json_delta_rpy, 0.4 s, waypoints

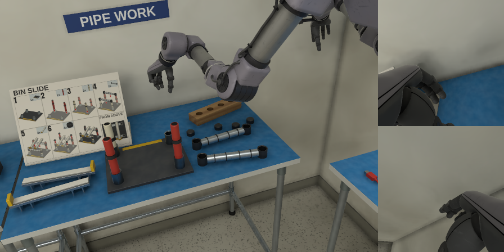R 606 -246 1099, -6 -20 -98, 86 -50 4, 96, tips 15 -12 123, 26 105 124, 5 106 125, -16 106 122, -40 102 103. L 576 469 1060, 0 1 -100, -90 -44 0, 43, tips 15 -18 124, 23 -76 126, 5 -76 125, -11 -40 66, -27 -38 59. Base. Camera -518 669 1558, 82 -21 -53, -30 -95 -9

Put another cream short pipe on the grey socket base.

{"right": {"position": {"x": -0.3, "y": 0.3, "z": -0.2}, "rotation": {"roll": 0.1, "pitch": 0.0, "yaw": 0.0}}, "left": {"position": {"x": 44.6, "y": -139.0, "z": 0.2}, "rotation": {"roll": -0.1, "pitch": 0.0, "yaw": -13.7}, "thumb": {"thumb_x": 0.1, "thumb_y": -0.1, "thumb_z": 0.0}, "index": {"index_x": 0.0, "index_y": -0.1, "index_z": 0.0}, "middle": {"middle_x": 0.0, "middle_y": 0.5, "middle_z": 0.7}, "ring": {"ring_x": 0.0, "ring_y": 0.0, "ring_z": 0.1}, "little": {"little_x": -0.2, "little_y": 0.3, "little_z": -0.2}}, "base": {"forward": -0.1, "left": 0.2, "turn_left": 0.0}}
